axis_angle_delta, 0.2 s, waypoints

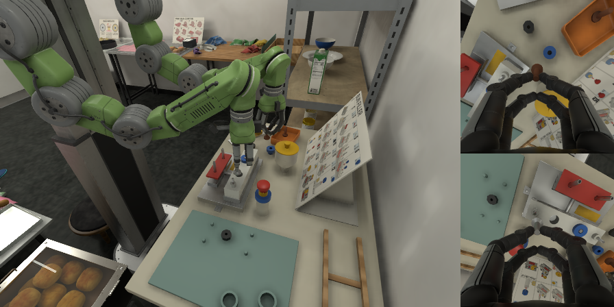R 508 -25 181, 0 -1 -100, -40 92 -1, 7, tips 18 -11 146, 18 12 146, -18 6 143, -18 -6 143. L 540 209 156, -1 0 -100, 79 62 -1, 7, tips 18 9 147, 18 -14 147, -18 -6 144, -18 6 144. Camera 682 -530 633, -31 72 -62, 93 35 -5

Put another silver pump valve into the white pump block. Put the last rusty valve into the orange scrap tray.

right position: -1.0 3.8 -1.4; rotation: 0.08 0.07 0.99 4.9; gripper: 0.0; thumb: 0.0 1.1 -0.5; index: 0.0 -1.4 -0.6; middle: 0.0 -0.8 -0.4; ring: 0.0 0.8 -0.4
left position: 1.5 5.4 -1.2; rotation: 0.04 -0.03 1.00 9.5; gripper: 0.0; thumb: 0.0 -0.9 -0.4; index: -0.1 1.5 -0.6; middle: 0.0 0.6 -0.3; ring: 0.0 -0.7 -0.3
